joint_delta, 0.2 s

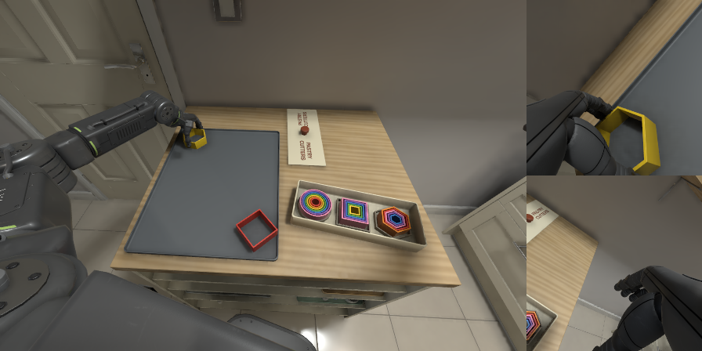R joints -6 124 23 118 -78 57 -136, 466 -293 321, 0 0 -100, 100 0 0, 81, tips 13 -10 103, 18 89 104, 3 90 105, -11 90 102, -24 88 86. L joints 61 63 -68 75 66 -47 21, 606 445 31, 0 0 -100, -100 -8 0, 72, tips 13 2 105, 20 -83 105, 5 -83 105, -8 -34 54, -18 -33 49. Torso joints 704. Base. Head 18 51. Camera 126 25 529, 60 20 -77, 32 -95 0

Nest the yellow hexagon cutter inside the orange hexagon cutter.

R500500500500500500500500 L512507505513503481501484t500486501i499508501m500508500r500500498l501500498 B500500500
